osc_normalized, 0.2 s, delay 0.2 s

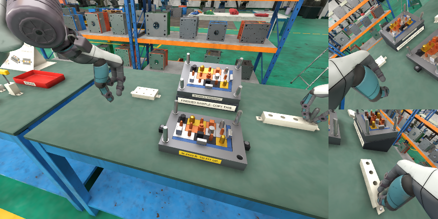R 846 -393 52, 0 0 -100, 70 71 0, 8, tips 21 41 153, 33 68 154, 9 70 155. L 613 299 170, 0 0 -100, -99 16 0, 6, tips 21 -39 153, 23 -78 155, 9 -54 92. Base. Camera 260 25 426, 76 23 -61, 29 -96 0

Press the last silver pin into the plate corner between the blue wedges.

[0.001, 0.001, 0.026, 0.000, 0.000, 0.000, 1.00, 0.000, 0.000, 0.000, -0.002, -0.009, -0.003, -0.001, -0.013, -0.003, 0.000, 0.000, 0.000, 0.000, 0.000, 0.000, 0.90, 0.000, 0.000, 0.000, 0.000, 0.000, 0.000, 0.000, 0.000, 0.000, 0.000, 0.000, 0.000]
